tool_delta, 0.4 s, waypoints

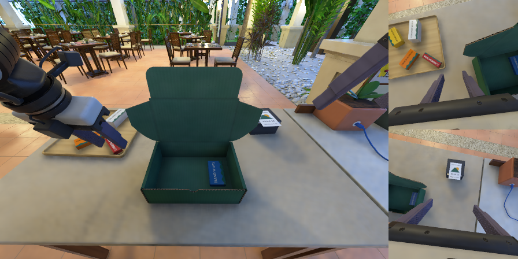R 328 125 240, -1 93 36, 100 0 4, 128. L -234 263 255, 4 93 36, 100 0 -9, 57. Base. Head 8 40. Camera 399, 0 64 77, 100 0 0

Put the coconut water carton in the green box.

R500500500500500500500 L551432529499502503505 B500500500
